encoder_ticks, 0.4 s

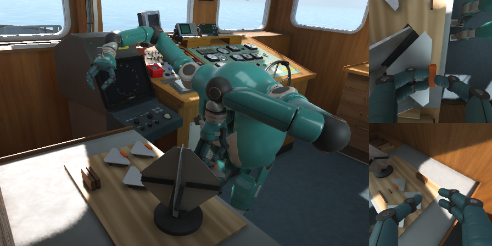R joints 72 125 -45 114 -38 41 -122, 495 -346 285, 61 48 -64, 62 -78 0, 30, tips 0 -24 146, 12 23 146, -12 23 146. L joints 99 74 -52 118 -77 102 -117, 427 206 168, -1 -1 -100, -99 12 0, 8, tips 0 15 130, 12 -10 131, -12 -10 131. Torso joints 413. Base. Camera 1001 649 625, -65 -64 -41, -72 69 5
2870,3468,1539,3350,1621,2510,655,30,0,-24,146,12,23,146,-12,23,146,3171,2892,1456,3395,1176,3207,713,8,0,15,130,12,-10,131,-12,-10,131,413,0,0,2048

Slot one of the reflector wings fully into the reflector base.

2870,3467,1540,3350,1620,2510,655,30,0,-24,145,12,22,146,-12,22,146,3165,2888,1452,3388,1165,3203,707,0,0,7,125,12,-3,127,-12,-3,127,413,0,0,2048
